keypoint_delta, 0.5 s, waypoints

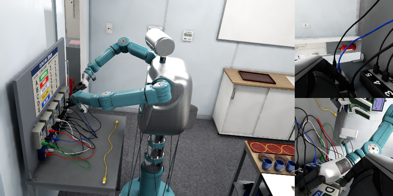R -411 846 1624, -76 58 -31, 38 0 -92, 13, tips 15 27 125, 15 66 125, 7 44 74. L -461 955 1584, -71 70 8, -13 -3 -99, 0, tips 20 -37 124, 21 -58 127, 7 -45 62. Base. Camera 1138, 5 46 88, 99 -10 0

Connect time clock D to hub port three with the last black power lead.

R499501500498499504502499496t500499500i500500500m500500500 L492500496498500502500500502t503464480i504538478m500500501 B500500500
